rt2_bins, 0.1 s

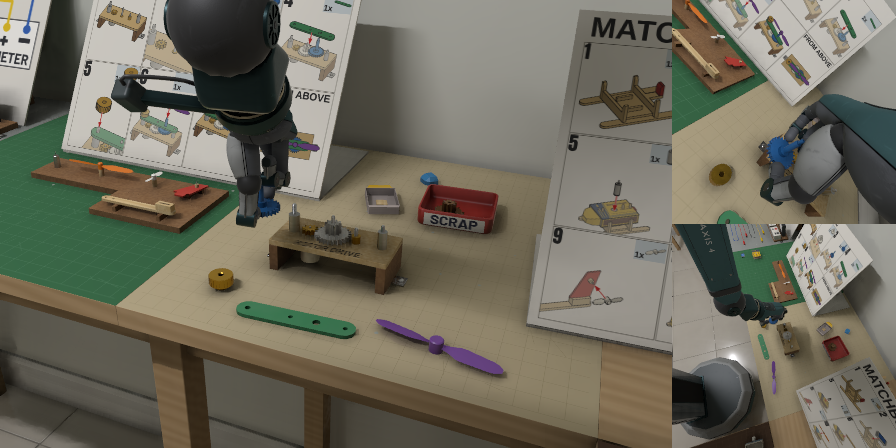R 521 66 72, 0 0 -100, 99 11 0, 20, tips 17 22 107, 17 70 108, 7 45 63. Base. Camera -12 -189 364, 84 28 -46, 33 -94 2

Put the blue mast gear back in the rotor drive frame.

0 135 113 128 128 128 120 241 128 128 128 128 128 128 128 128 128 128 128 128
